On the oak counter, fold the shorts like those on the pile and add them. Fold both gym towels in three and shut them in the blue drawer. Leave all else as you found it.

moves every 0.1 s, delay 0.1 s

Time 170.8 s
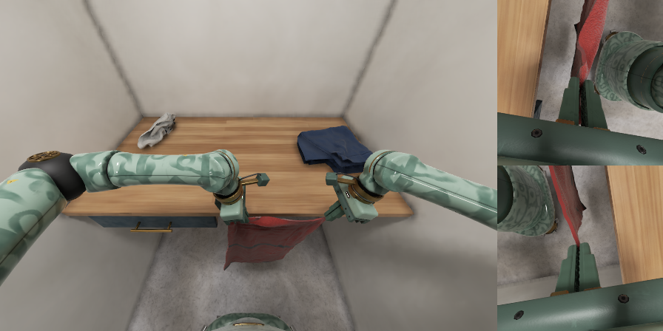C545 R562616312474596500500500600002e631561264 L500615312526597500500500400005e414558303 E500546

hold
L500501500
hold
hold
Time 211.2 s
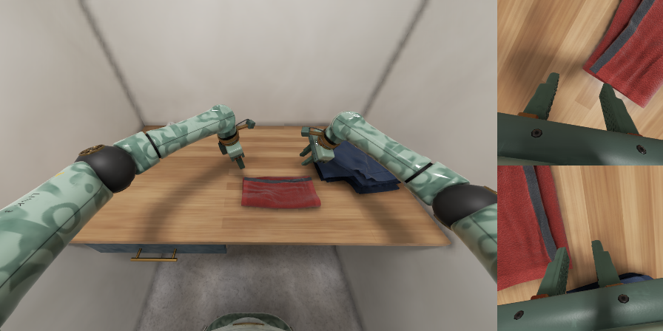C545 R555615373470590530494466594030e604568292 L492613372518597518538510408051e434557308 E500546

R487494503508497501500 L490495501497482501500
R488495503508497502500 L490495501497482501500
R487495503508497502500 L491495500496482500500
R487495503508497502500 L490496500496482500500
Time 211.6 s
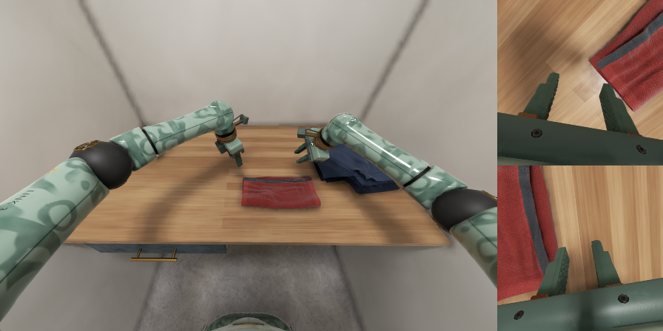C545 R550613375466586539490456589030e604570291 L488611372513598517561506421051e433555308 E500546

R486494503508497501500 L490496500496482501500
R487494503508496501500 L490496500496482501500
R487494503508496502500 L490495500496483501500
R487495503508497502500 L490496500497483501500
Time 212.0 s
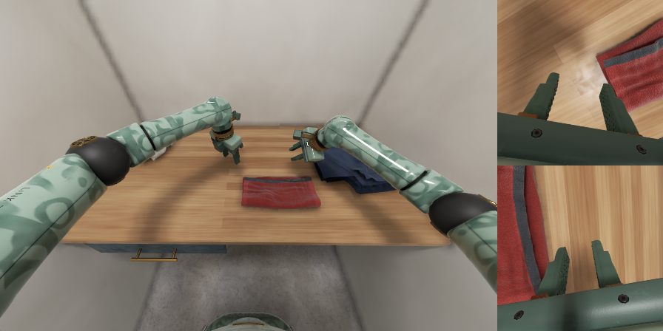C545 R545611376463581546487447584030e604572290 L485610372509598515578503437051e433554308 E500546

R486495503508497501500 L490496500497482501500
R486494503508497501500 L490496500496482501500
R486494503508496502500 L490496500496482500500
R487495503507497502500 L491497500497482500500
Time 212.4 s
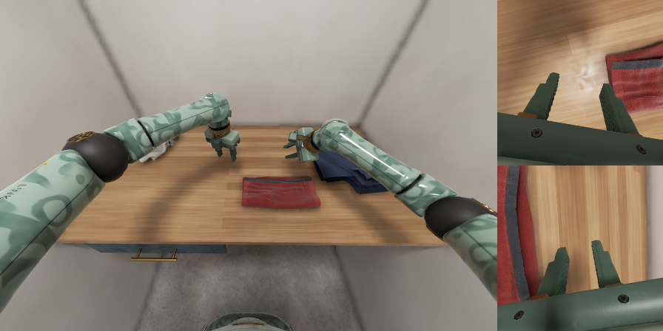C545 R539609378458574553484436575030e603575289 L480608372504599511593500462051e433551309 E500546

R487494503508497501500 L490497500497482500500
R487494503508497501500 L490497500498482500500e498492502
R487494502508496502500 L490497500498482500500
R486494502508496502500 L491497500498482500500
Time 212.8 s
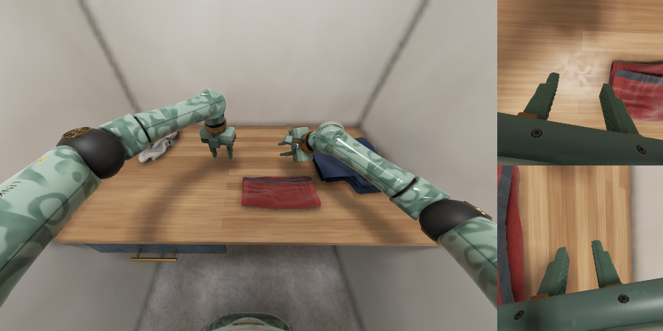C545 R533607379454566559482428567030e601577289 L476607373502600509599499488051e432548309 E500546

R486494503508497501500 L491497500498482500500
R487494503508497501500 L491497500498482500500
R487494503508497502500 L491497500498482500500
R486494502508496502500 L491497500499482500500
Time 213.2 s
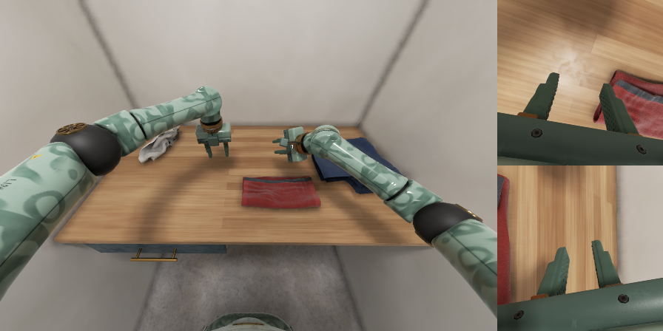C545 R528605381450558564480421557030e599579289 L472606373500600506599499515051e431547309 E500546

R486494502508496502500 L490497501499482500500
R487494502509497501500 L490498500498482499500
R487494503509497501500 L491498500498482499500
R486494503508497502500 L491497500498482500500
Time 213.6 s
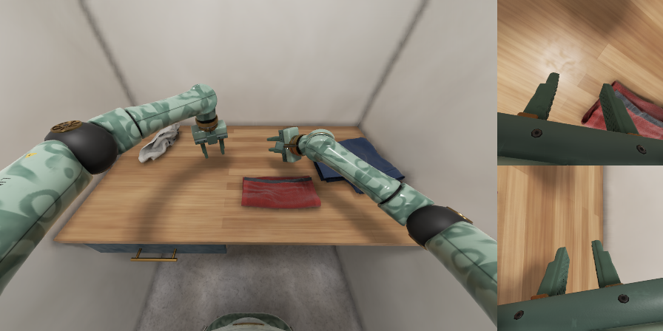C545 R522602382445549568479414546030e597581289 L468606373500600504591498540051e430546309 E500546

R486494502508497502500 L490497500498482500500
R487494502508496502500 L490498500499482500500
R486493502508496501500 L491499500499481500500
R486493502508497501500 L492498500498482499500
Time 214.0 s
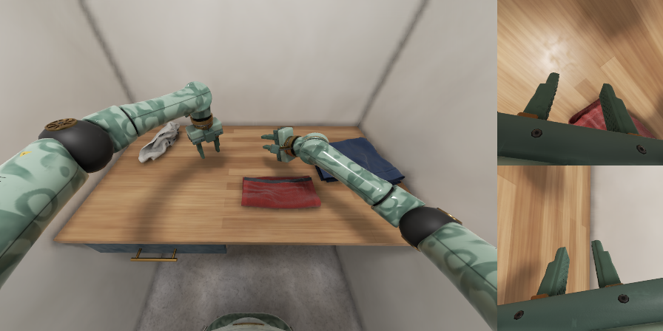C545 R516600383441540570479409535030e594583289 L464605373499600503577499563051e429545309 E500546

R487494502508497502500 L491498501498482499500
R487495502508497502500 L490498501498482500500
R489495501507497501500 L493499500499486500500
R495497500 L496499499500493500500
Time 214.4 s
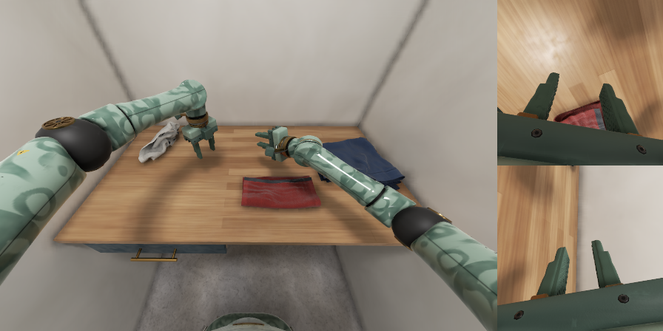C545 R511598384437531571480405524030e591584290 L461604374500600500559500580051e428544309 E500546

hold
hold
hold
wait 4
R500503500e502499502 L501502499
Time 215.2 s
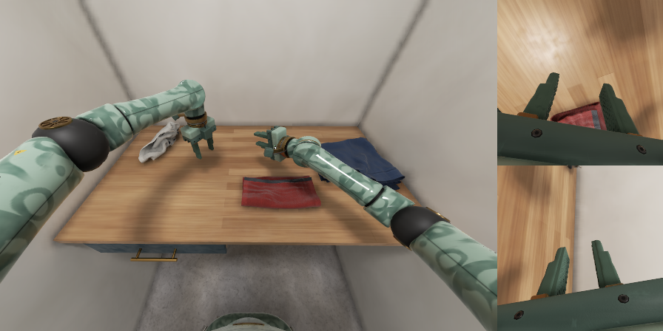C545 R510598384436531571480405523030e591584290 L460604374500600500558500581051e428544309 E500546

R499511500e506500506 L500510499499500500500e499517502
R500519500499500500500e510505509 L500519500e496531503
R500523500e511510510 L500524501e493537504
R500521500e510512510 L500520501e491533504
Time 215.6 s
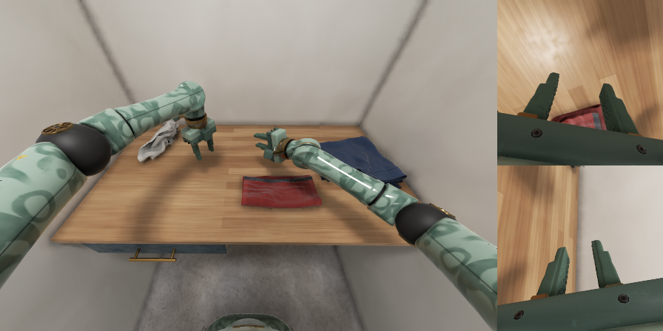C545 R510599383437531571480405523030e593581291 L460605372500600499558501581051e427547308 E500546

R499514499e509508508 L499514499e492526503
Re506499506 L499504499501500500500e494514501
R500498498 Le498505500
hold
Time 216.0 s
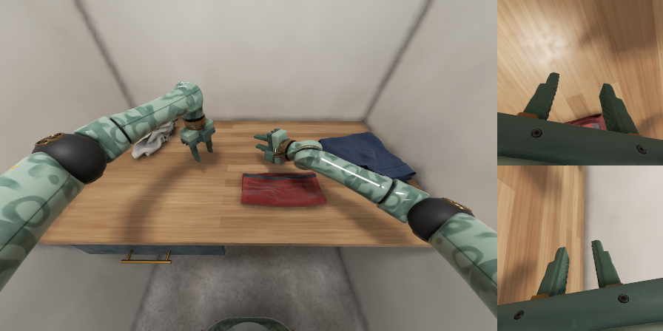C545 R510597380437531571480405524030e597576291 L460604369500600500558500581051e424551306 E500546

hold
hold
hold
B501500501
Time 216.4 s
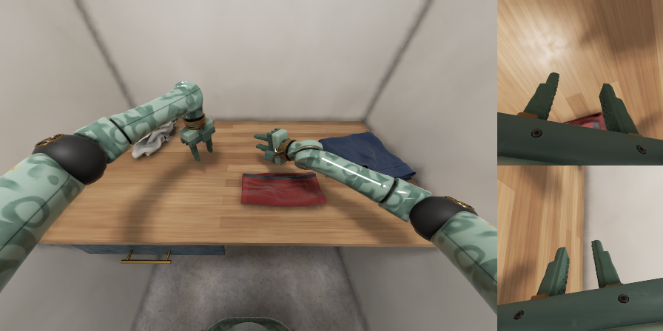C545 R510597380437531571480405524030e597576291 L460604369500600500558500581051e424551306 E500546

B503501503
B505502505
B507504507
B509504509
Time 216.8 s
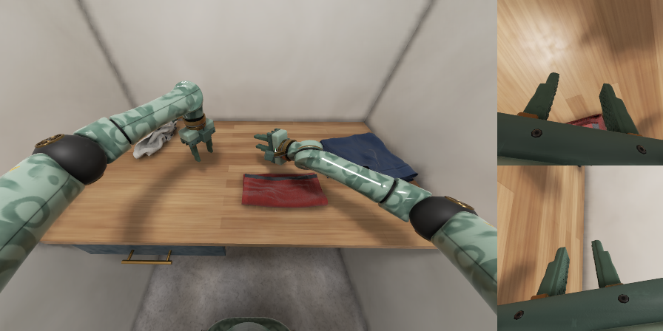C545 R510597380437531571480405524030e597576291 L460604369500600500558500581051e424551306 E500546

B512505511
B513506513
B515507515
B517507517
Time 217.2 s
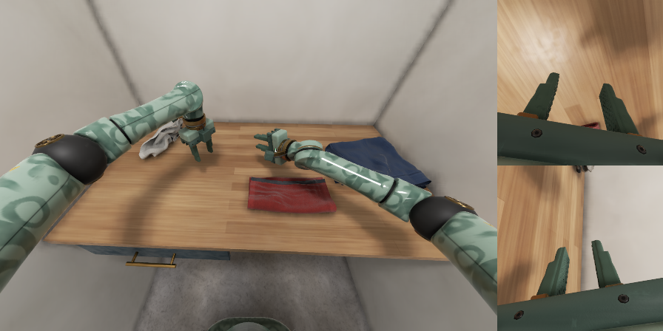C545 R510597380437531571480405524030e597576291 L460604369500600500558500581051e424551306 E500546

L500499499 B518508518
B519509519
B521510520
B522510522
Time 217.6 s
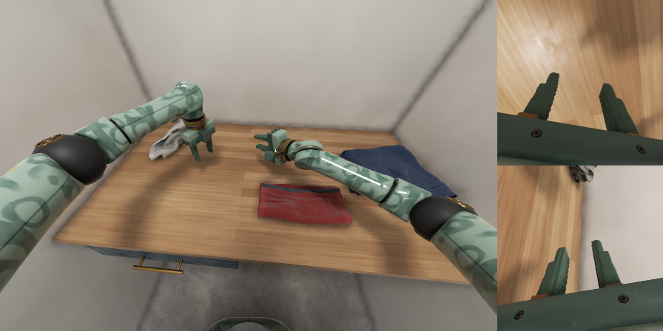C545 R510597380437531571480405524030e596576293 L460604369500600500558500581051e422551307 E500546

B522510522
B523510522
B523511522
B523511523
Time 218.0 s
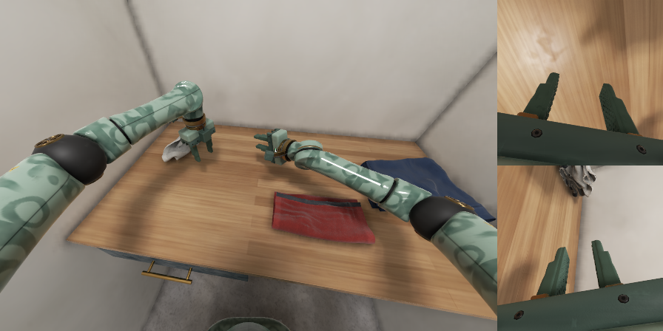C545 R510597380437531571480405524030e597576291 L460604369500600500558500581051e424551306 E500546

B523511523
B522510523
B522510522
B522510521
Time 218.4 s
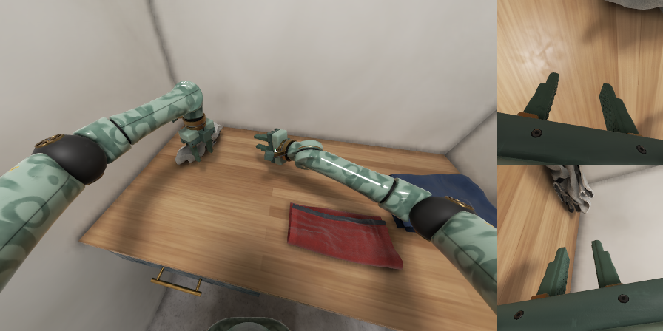C545 R510597380437531571480405524030e596576293 L460604369500600500558500581051e423551307 E500546

B521509520
B519509520
B518508518
B516507516
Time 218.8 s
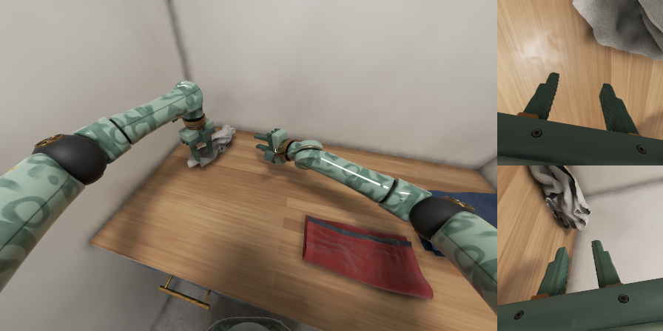C545 R510597380437531571480405524030e596576292 L460604369500600500558500581051e423551306 E500546

B515506514
B513506513
B511505511
B509504509
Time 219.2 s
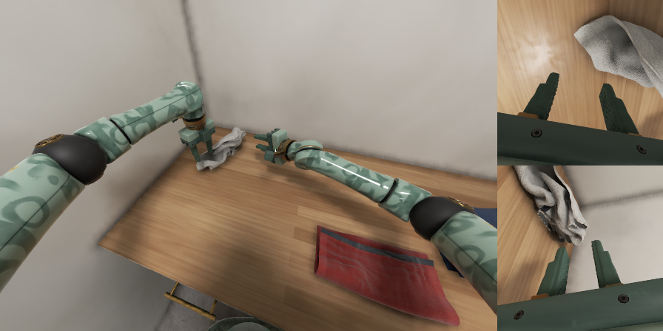C545 R510597380437531571480405524030e597576292 L460604369500600500558500581051e423551306 E500546

R500499499 B507503507
B505503505
hold
hold
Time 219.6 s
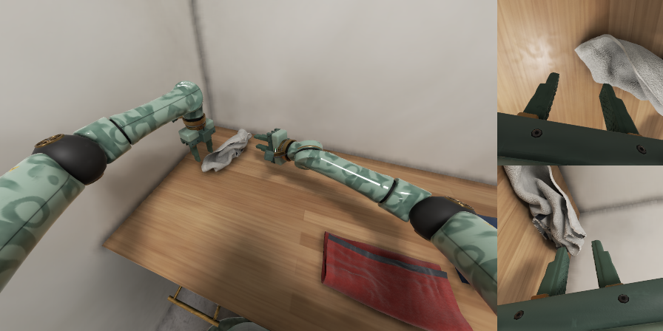C545 R510597380437531571480405524030e597576291 L460604369500600500558500581051e424551306 E500546

hold
hold
hold
hold
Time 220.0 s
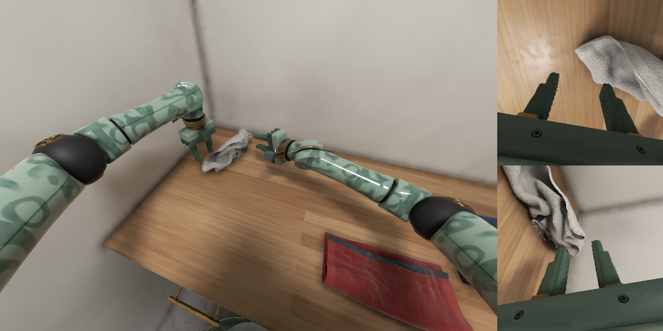C545 R510597380437531571480405524030e597576291 L460604369500600500558500581051e424551306 E500546

hold
R497501504502500501500 L499503500501499499492
R494504510503499503500 L497508501502499499500
R491506515505499504500 L496513502503498498492
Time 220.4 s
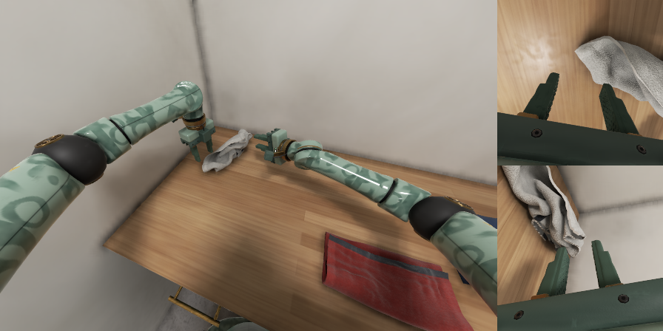C545 R509598381436529571481404522030e595577292 L460605369501600501558499582043e423552306 E500546

R490506518506499505500 L496514503504497498500
R489507518506498506500 L495515503504497498500
R489506518506498505500 L495514503503498498500
R491505516506499504500 L496513502503498498500
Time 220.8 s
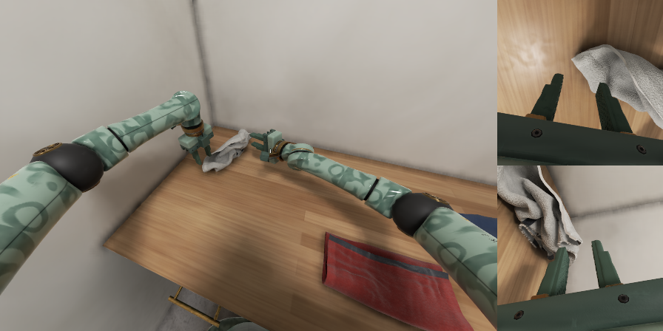C545 R506601388433520571487402515030e589577294 L458610371503600505555494583042e421555305 E500546

R493504512505500504500 L497510501503498498500
R497502506 L498505501
hold
hold
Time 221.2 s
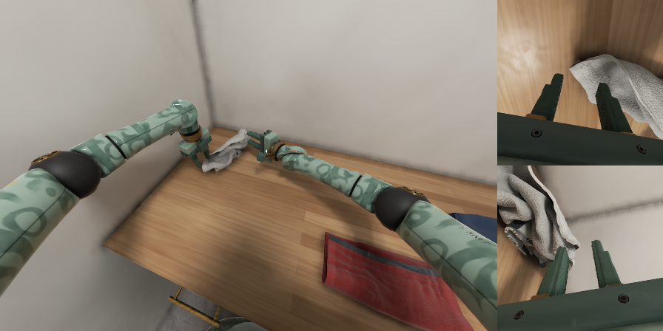C545 R503603393431512572492401509030e582577297 L457615372506599509553490584042e419558303 E500546

hold
R500499502 L500502499
R499500504500499500500 L500505499
R499500506 L500508499
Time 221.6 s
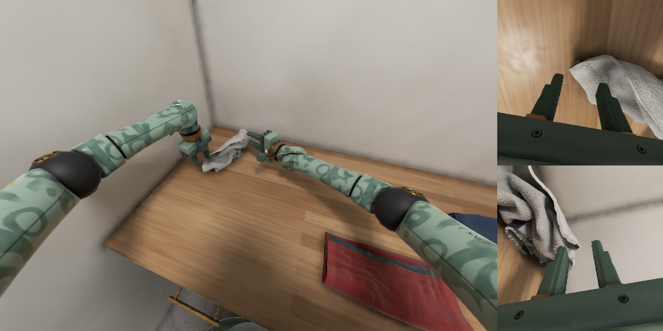C545 R503603394431512572492401509030e581576298 L457615372506599509553490584042e419558303 E500546

R498500506 L500508500
R496500506 L500509500
R495500507 L500510500
R494499508 L500511499
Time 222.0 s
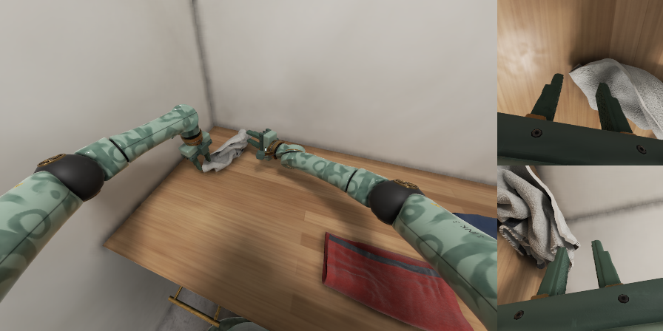C545 R502603397431512571492401508030e577573300 L457619372506599509553490584042e420560303 E500546

R493499508 L500511499
R493500507 L500509499
R493499506 L500508500500499500500
R493499505 L499506500
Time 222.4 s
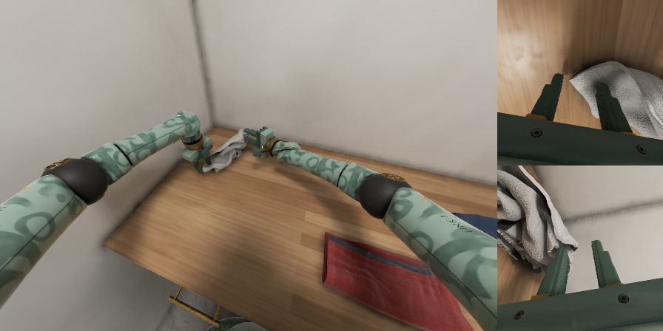C545 R499603400431512571492401508030e572571302 L457623372506599509553490584042e420562303 E500546

R494499504 L499505499
R497499502 L500503499
hold
hold
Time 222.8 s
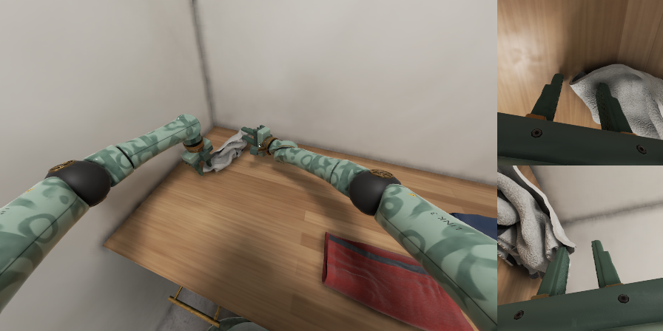C545 R497603401431512571492401508030e567570303 L457626372506599509552490585042e421563302 E500546

hold
hold
R500502500499500500492
R500504500
R499503500500500500492
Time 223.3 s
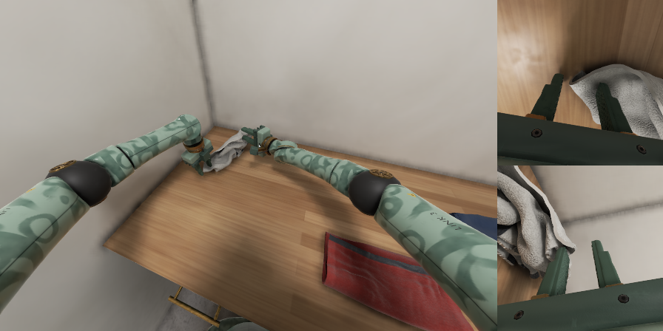C545 R497604402431513571492401509022e566570303 L457626372505599509552490585042e421563302 E500546

hold
R500499499500500499494
R500499499
R500499500500500500497
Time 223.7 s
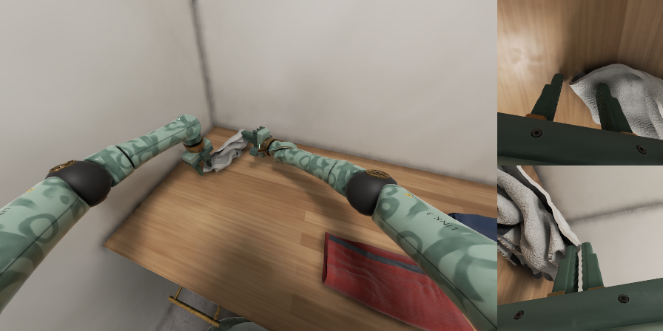C545 R497605402431513571491401509007e566570303 L457626372505599509552490585042e421563302 E500546

hold
R500499499500500500497
hold
hold
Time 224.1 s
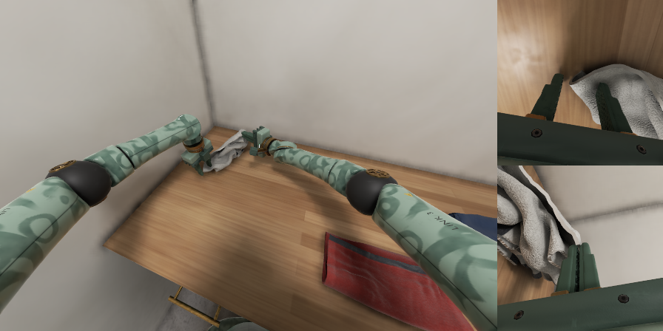C545 R497604402431513571491401509002e566570303 L457626372505599509552490585042e421563302 E500546

hold
L500500500
L500503501
L501507503500501500500
L501506502
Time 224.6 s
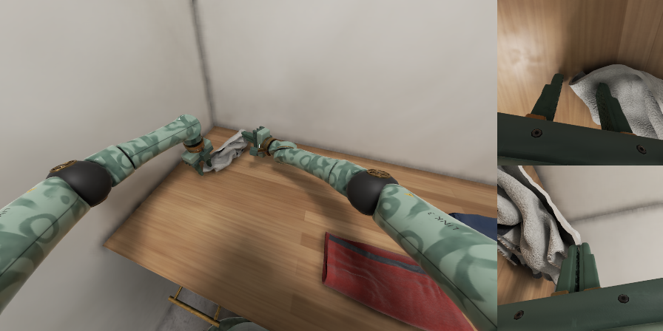C545 R497604402431513571491401509002e566570303 L457627372505599509552490585042e423564303 E500546

L501503501
L500501500
L500501499
hold
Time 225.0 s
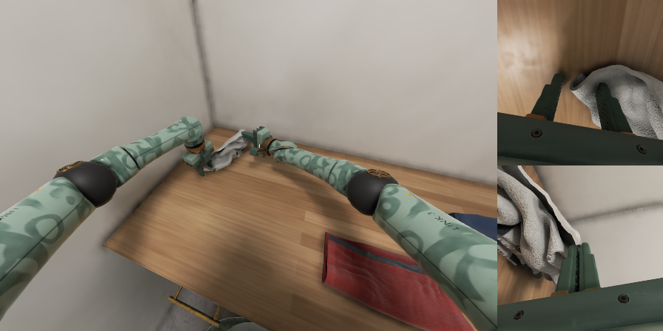C545 R497604402431513571491401509002e566570303 L457628373506599509553490584042e423564303 E500546

hold
L500501500
hold
hold
hold
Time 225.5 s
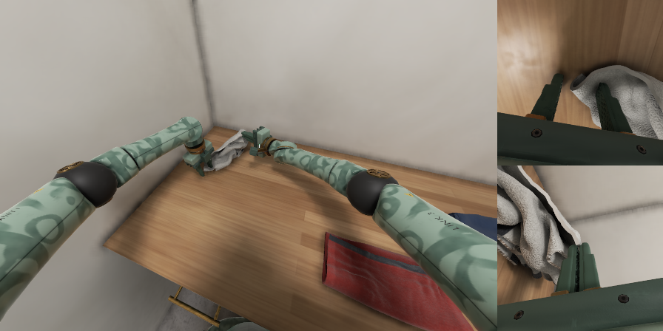C545 R497604402431513571491401509002e566570303 L457628373506599509553490584042e423564303 E500546

L499501500500500500497
L499501501
L498501502500500500497
L498500502
L498500501500500500497
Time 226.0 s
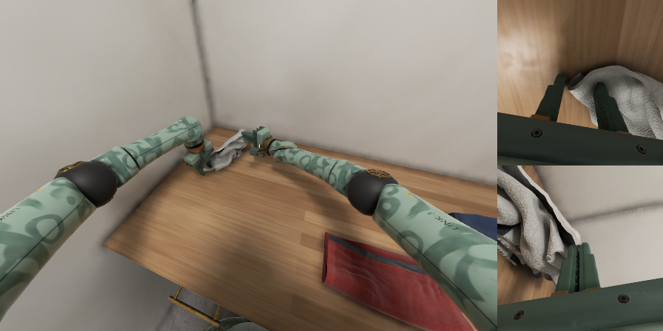C545 R497604402431513571491401509002e566570303 L457628373506599509553489584036e424564303 E500546

hold
L499501500500500501497
hold
L499501500500500501497
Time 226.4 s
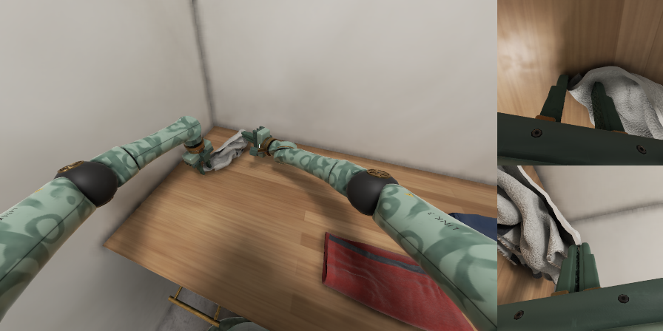C545 R497604402431513571491401509002e566570303 L457628374506599509553489584030e424564303 E500546

hold
L499501499500500500497
hold
L499501499500500500497
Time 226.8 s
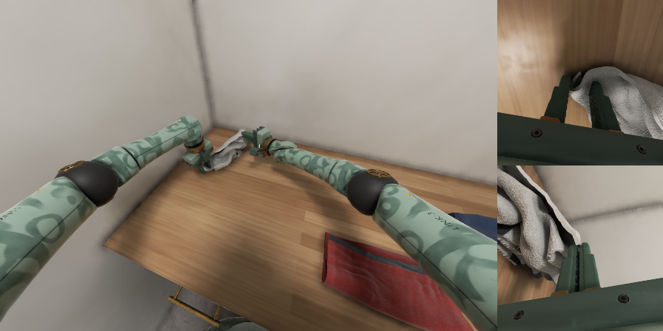C545 R497604402431513571491401509002e566570303 L456628374506599509553489584024e424564303 E500546

hold
L499501499500500501497
hold
L499501499499500500497
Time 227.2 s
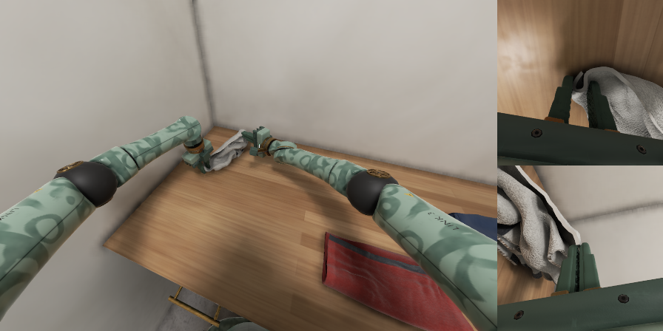C545 R497604402431513571491401509002e566570303 L456628374506599510553489584019e423564303 E500546

hold
L500501499500500501497
L500501499500500501500
L500501499500500500497
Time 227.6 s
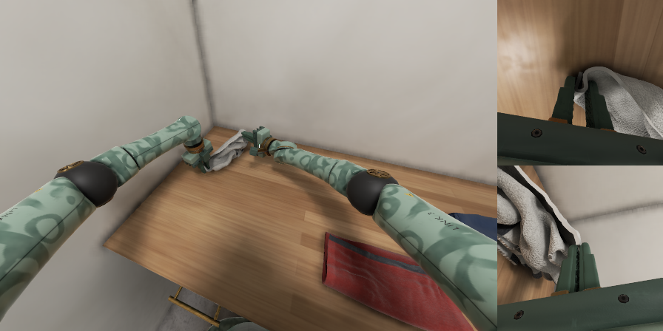C545 R497604402431513571491401509002e566570303 L456628374506599509553489584014e424564303 E500546

hold
L499502499500500501497
hold
L499501499499500500497
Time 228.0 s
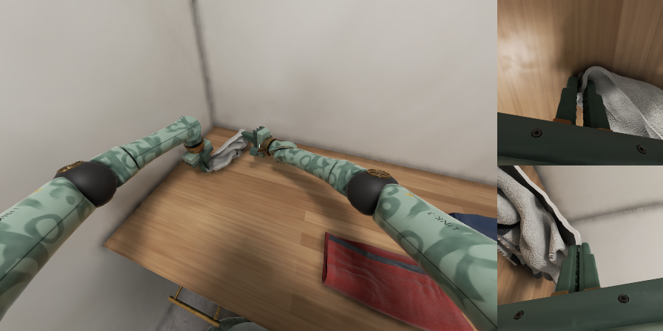C545 R497604402431513571491401509002e566570303 L456628374506599510553489584009e424564303 E500546

L499501499499500500500
hold
L500502499500500501497
hold
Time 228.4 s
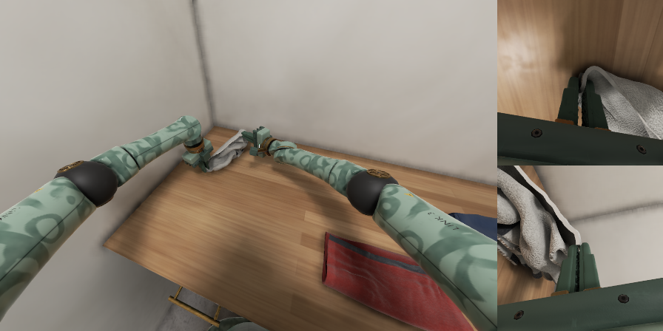C545 R497604402431513571491401509002e566570303 L456628374506599509553489584005e424564303 E500546

hold
hold
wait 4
R501493498497500500500 L500492499499502500500
R503486496494500499500 L500483499499505501500
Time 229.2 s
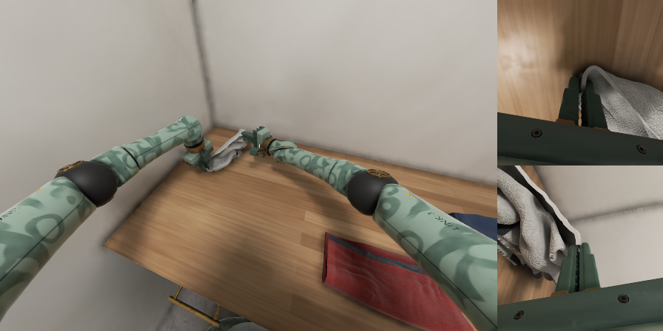C545 R497604401431514571491401511002e568569303 L457627374506599509554489584005e424563303 E500546

R504483495493500499500 L501477500500506501500
R504483494492499499500 L501477499500507501500
R503486494492499499500 L501480499499507501500
R503489494492499498500 L501482499499507501500
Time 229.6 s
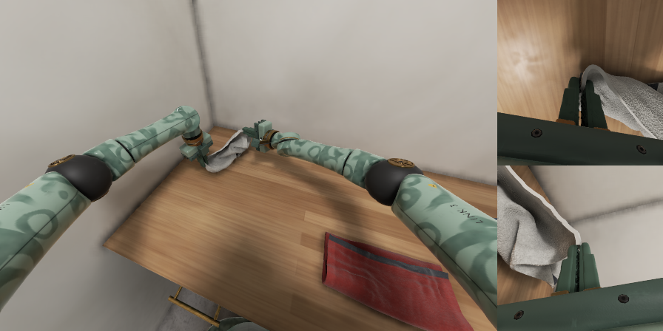C545 R499597400431522569490403522002e576561305 L457618374505600508561491578005e423560304 E500546

R503491493492499498500 L502485499499509501500
R505492493493500499500 L501486499500511501500
R504493493493500499500 L502488498500512501500
R504493493493500498500 L502488498500513501500
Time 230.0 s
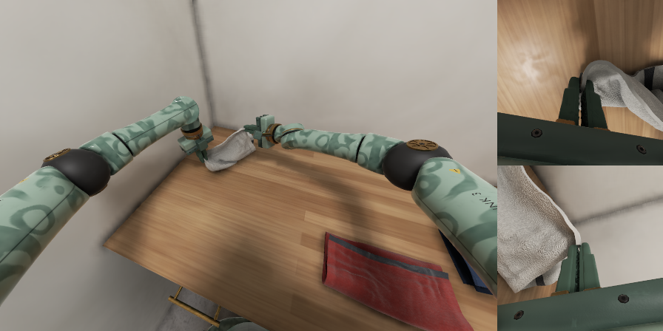C545 R500594397431530566488406531002e579552307 L457613373504600506572492569005e422557305 E500546

R504493492492500498500 L502488498500513501500
R505494491492500498500 L501488498500514501500
R505494491491499498500 L502488498500514501500
R505494491491499498500 L502489497500515501500
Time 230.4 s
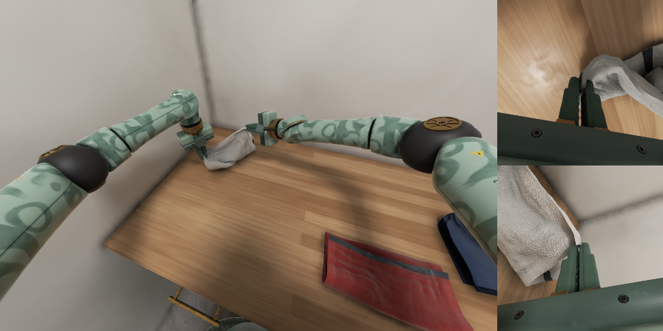C545 R502591394432539562486410542002e580539308 L458608373504600505584494553005e423555305 E500546

R505494490491500498500 L502490497500516501500
R507495490490501498500 L502490498500516501500
R507495490490500498500 L503489498500516501500
R507495490490500498500 L503489497500517501500
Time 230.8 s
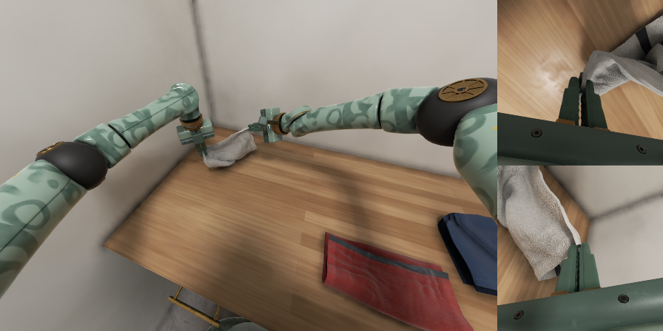C545 R505589390433549556484417554002e577525307 L459604372504600504594495533005e423553306 E500546

R507495489490500498500e488472495 L503490497500518501500
R508495489489500497500e492479496 L503490497500519501500
R508496488488500497500e499485495 L503489496500519502500
R508496488488501497500e503488497 L504488496500519502500
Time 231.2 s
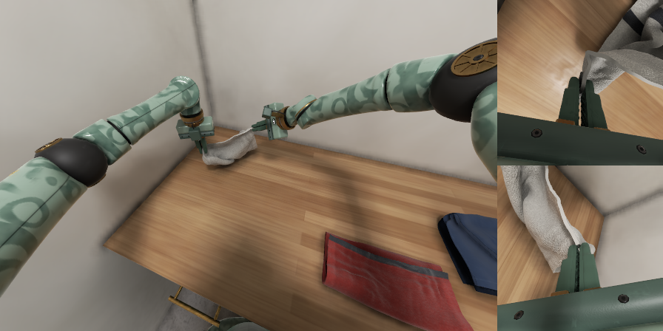C545 R508587386435559548482427565002e574516305 L460600371502600503600497507005e424552306 E500546

R509495488489502497500e503488496 L504487496500519501500
R510495488489503497500e502488496 L505487496500519500500
R510494489489503496500e502489496 L505486496500520499500
R510494489488504496500e502490496 L506487495500520499500
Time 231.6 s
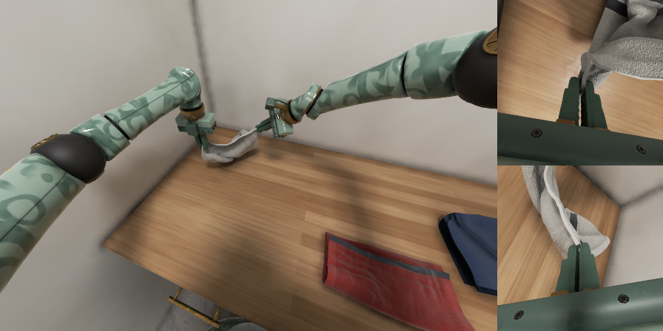C545 R512584381440569540481438577002e575511303 L462594369503600502598498479004e424550306 E500546

R511495488488504496500e501490496 L505487494500520500500
R511496488489504496500e500490496 L505488494500519500500
R511496488489503496500e500492497 L505489494500519500500
R510494489489503496500e500493497 L506488494500519500500
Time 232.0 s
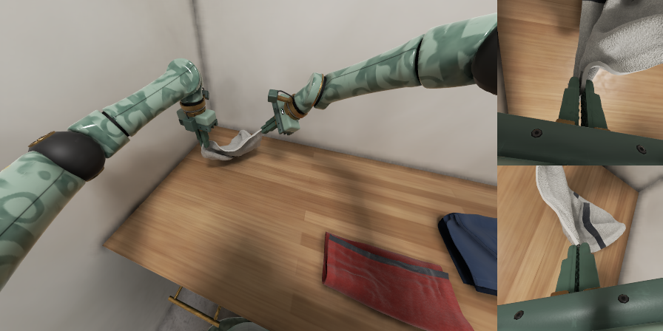C545 R517583377446578532483453586002e576507302 L465589367503600501588498452004e424549306 E500546

R510496488489503496500e501496498 L506490494500519500500
R509497489490503497500e501496498 L506490494500519500500
R509497489490503497500e502497498 L505492494500518500500
R509498489490503497500e500497498 L504493494500517499500
